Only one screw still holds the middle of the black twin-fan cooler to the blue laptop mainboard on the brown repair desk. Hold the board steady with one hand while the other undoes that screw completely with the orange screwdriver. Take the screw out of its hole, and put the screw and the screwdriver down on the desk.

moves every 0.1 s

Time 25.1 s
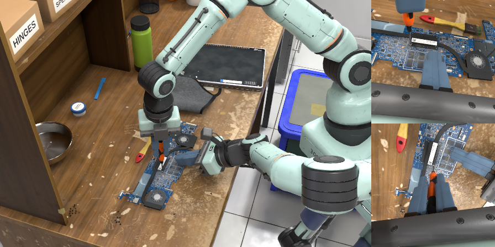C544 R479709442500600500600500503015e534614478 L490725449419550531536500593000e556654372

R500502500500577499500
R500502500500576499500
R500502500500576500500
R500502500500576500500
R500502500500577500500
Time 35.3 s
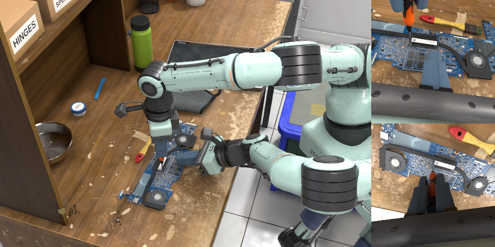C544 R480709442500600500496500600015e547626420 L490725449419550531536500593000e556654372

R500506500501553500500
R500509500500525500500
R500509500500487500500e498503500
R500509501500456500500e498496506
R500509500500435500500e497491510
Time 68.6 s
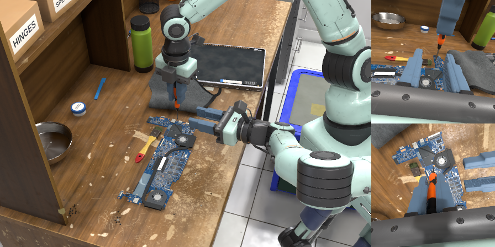C544 R490695476500600500586500450015e554597480 L500701468413509548548499588036e555656376

L487494517504503510500
L491498508
hold
hold
hold
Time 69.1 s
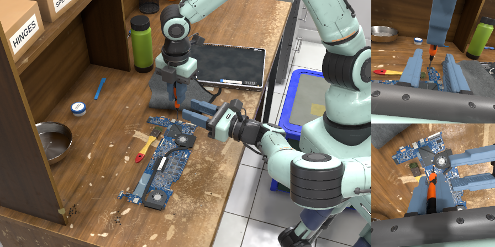C544 R490695476500600500586500450015e554597480 L497699472414500550550500586036e554660379

hold
L495500503
L489499506
L480499512
L473499515499500499500
L473500515
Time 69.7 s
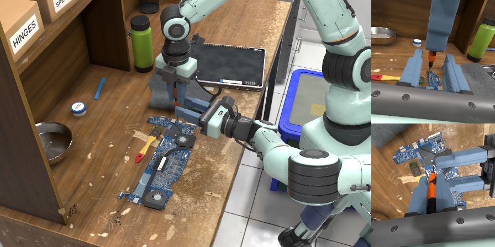C544 R490695476500600500586500450015e554597480 L491699476414500550550500586036e554661382

L478500511
L487500507
L493500503500500500464
L497499502
hold
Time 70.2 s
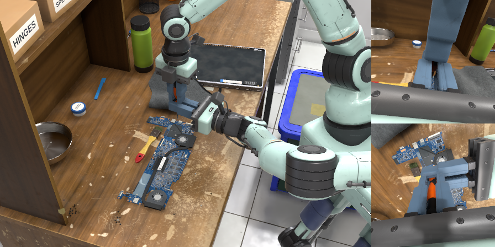C544 R490695476500600500586500450015e554597480 L486699478414501550550500587012e553662386

hold
R500500500500500500519
hold
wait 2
L500500500498500501500
R500497500 L500500500489500506500
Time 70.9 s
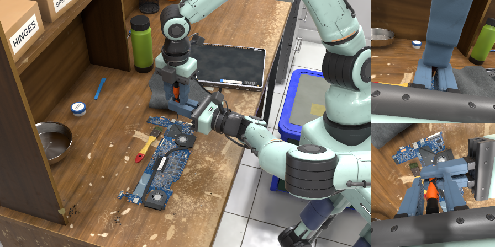C544 R490695476500600500586500450034e554597480 L486699479414501550550500586012e553662386

R500493501 L500500500478500513500e501481513
R502488504 L500500500463501521500
R505485510 L500500500452501528500
R510491519 L500500500444500532500
R513499525 L500500499442500533500
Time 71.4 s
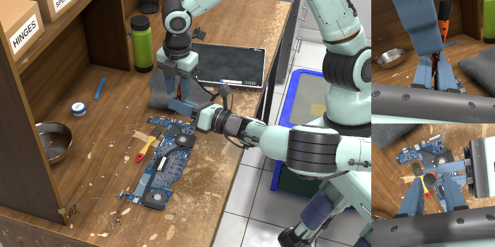C544 R491691478500600500586500450034e557596482 L486699479414500551544552574012e554652393

R513509524 L499500499447500530500e507468534
R511513518 L499499499456500525500
R506512510 L499499500471500516500
R503509504
R501506502 L500500500494499503500
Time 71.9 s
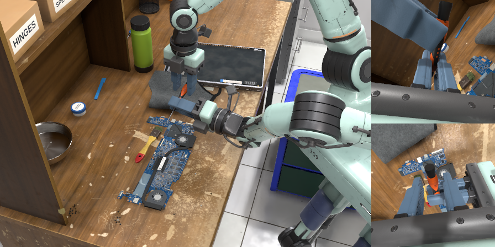C544 R495694485500600500586500450034e558595485 L486699478414500551520592533012e556643403

R501504501500500500466
hold
hold
hold
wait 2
L500499500500500500522
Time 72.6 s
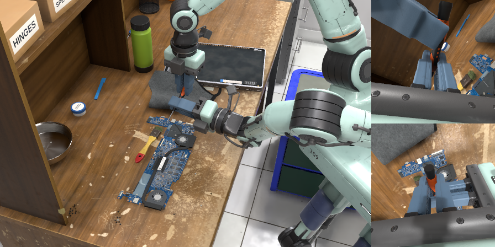C544 R495695485500600500586500450014e558595485 L486699478413500550519593531012e557643404

hold
hold
hold
L503501499
L507501496
L516500491
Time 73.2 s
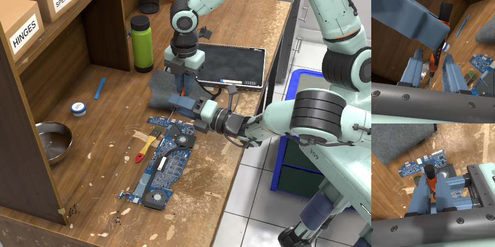C544 R495696485500600500586500450014e558595485 L487699478413500550519593531034e557642403

L527500484
R496501500 L537496479500500500509
R490503500499499501500 L543490476
R477507501496499502500 L544482476500500500509
R461512501493498503500 L541476477
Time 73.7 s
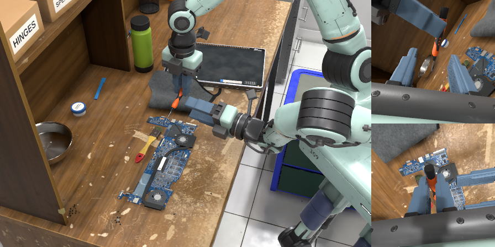C544 R493696485499600499587500450014e556596484 L500697471413501550519593531052e558636397

R446517502491497504500 L534475481501500500508
R436520503490497505500 L525478486
R430522503490497505500 L516485491
R428523503489497506500
R429525503489497506500
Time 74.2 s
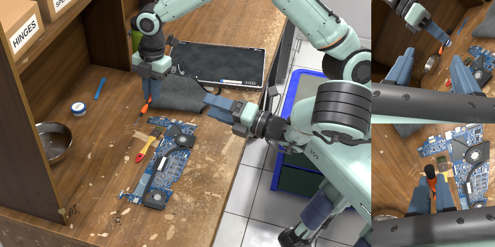C544 R469703487494599486588499453014e538610482 L510689465414500550519593532060e562628392

R433527503489496506500
R442531502489497506500
R454535501489497506500
R467539500491498505500
R479540500493498504500
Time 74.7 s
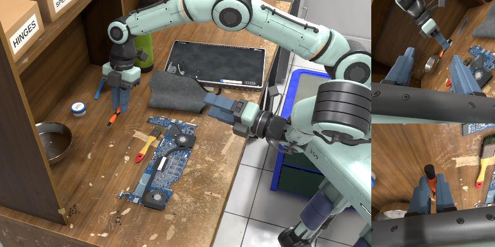C544 R448715488488595472591499458014e523634487 L510689465413500550519593532060e562628392

R488536500496499503500
R494528500
R497519500
R498513500
R499509500
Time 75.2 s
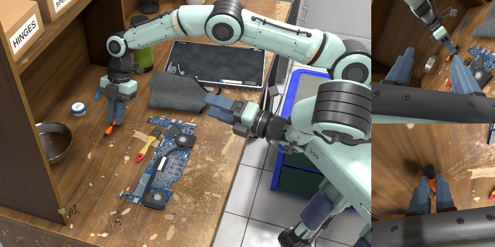C544 R445726488486594469591500458014e520644489 L510689465413500550519593532060e562628392

hold
R500503500500500500510
R500502500500500500509
hold
hold
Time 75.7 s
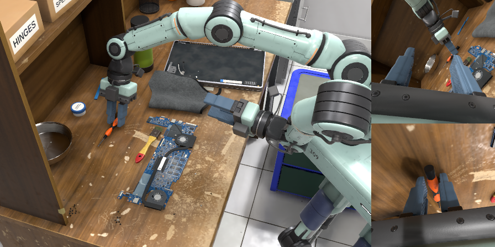C544 R444728488486594469591500458023e520645489 L510689465413500550519593532060e562628392

R500499500
R500496500
R500490500
R501481500
R506472498500500500505
R515464495
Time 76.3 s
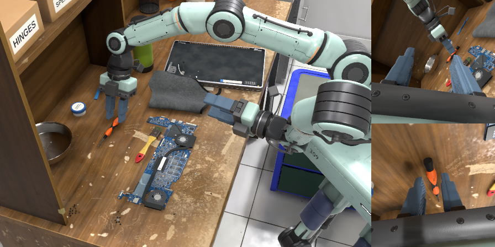C544 R445722488485594469591500458028e521642489 L510689465413500550519593532060e562628392

R523460492500500500511
R530459490
R529464490500500500511e524453493
R523472492e519465494 Le502497503
R515483494
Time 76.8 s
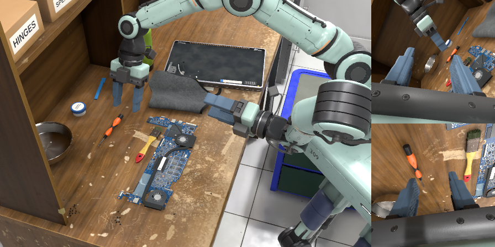C544 R455708484485594469591500458050e529623487 L510689465414500550519593532060e562628392

R508491497
hold
hold
hold
hold
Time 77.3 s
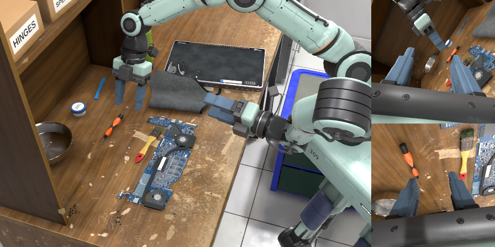C544 R456707484485594469591500458050e531620487 L510689465413500550519593532060e562627392

hold
hold
hold
hold
hold
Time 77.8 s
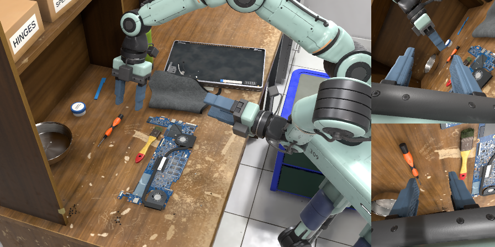C544 R456707484485594469591500458050e531620487 L510689465413500550519593532060e562627392

done
